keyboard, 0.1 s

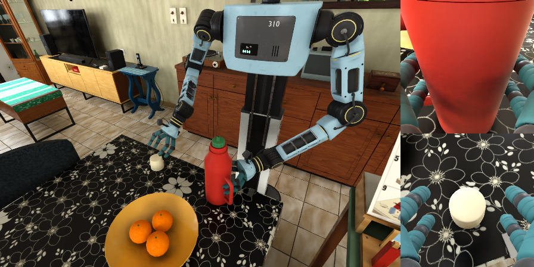R -219 580 715, -58 66 -48, -64 0 77, 80, tips 19 -48 131, 19 49 131, -19 48 131, -19 -48 131. L 57 584 528, -94 18 -28, -29 0 96, 89, tips 18 52 132, 19 -53 132, -19 -53 132, -19 52 132. Base. Camera 677, -2 57 82, 100 4 0

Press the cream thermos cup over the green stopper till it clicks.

R> x1 L> x15
